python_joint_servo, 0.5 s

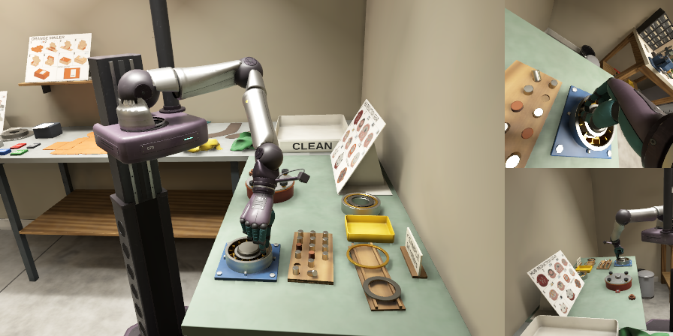R joints -79 88 -57 106 61 29 58, 459 113 910, 0 -1 -100, 53 -85 0, 3, tips 15 34 124, 16 60 125, 7 45 62, -10 42 56, -22 42 51. Torso joints 879. Base. Camera 1113 -409 1461, -74 56 -37, 62 78 -6
arm.servo_j([-1.378, 1.540, -0.988, 1.849, 1.063, 0.512, 1.009])
arm.gripper.move(0.003)
arm.move_thumb(0.015, 0.034, 0.124)
arm.move_index(0.016, 0.060, 0.125)
arm.move_middle(0.007, 0.045, 0.062)
arm.move_ring(-0.010, 0.042, 0.056)
arm.move_little(-0.022, 0.042, 0.051)
torso.move(0.879)
base.move(0.000, 0.000, 0.000)

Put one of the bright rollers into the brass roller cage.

arm.servo_j([-1.375, 1.547, -0.981, 1.843, 1.067, 0.506, 1.013])
arm.gripper.move(0.000)
arm.move_thumb(0.015, 0.033, 0.124)
arm.move_index(0.016, 0.059, 0.125)
arm.move_ring(-0.010, 0.042, 0.055)
